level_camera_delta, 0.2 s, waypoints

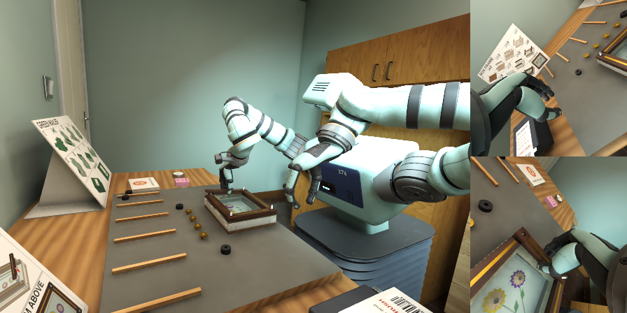R -13 244 698, 5 100 0, -41 2 91, 15, tips 13 25 104, 18 52 106, 4 53 105. L 134 156 412, 0 100 0, 90 0 43, 26, tips 13 -20 104, 18 -59 106, 3 -59 105. Base. Camera 1131, 1 19 98, 100 -5 0

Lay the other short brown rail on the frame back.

R500505501500500500486t502517494i499488496m500494498 L500500500500500500499t500500500i500500500m500500500 B500500500
